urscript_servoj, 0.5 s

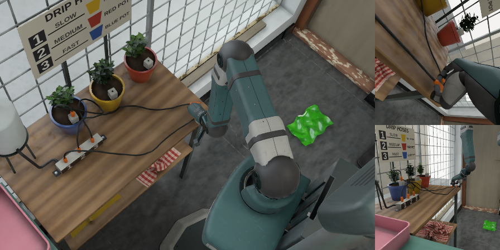R joints 41 78 114 -58 -27, 395 -297 14, -2 -34 -94, 93 -34 10, 0, tips 17 36 105, 19 57 108, 5 40 64. Torso joints 840. Camera 143 500 1487, 16 -45 -88, -84 -54 12
servoj([0.7206, 1.3603, 1.9884, -1.0199, -0.4644])
rq_move(255)
set_thumb([0.017, 0.036, 0.105])
set_index([0.019, 0.057, 0.108])
set_middle([0.005, 0.040, 0.064])
set_torso([0.840])

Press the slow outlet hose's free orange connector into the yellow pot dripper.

servoj([0.7196, 1.3363, 2.1302, -1.3787, -0.2776])
set_thumb([0.021, 0.056, 0.092])
set_index([0.023, 0.037, 0.094])
